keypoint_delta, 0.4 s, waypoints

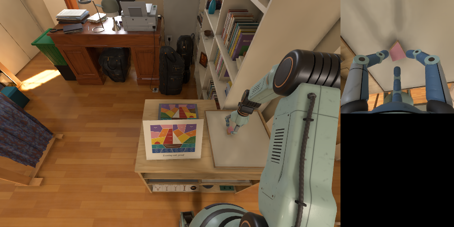R 372 738 452, -1 100 0, 69 0 -72, 45, tips 0 -30 147, 27 15 147, -26 15 146. Base. Camera 798, 0 80 60, 100 0 0

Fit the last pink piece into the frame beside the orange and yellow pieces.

R498527502502500496496500502t500500500i500499499m500500500 B500500500
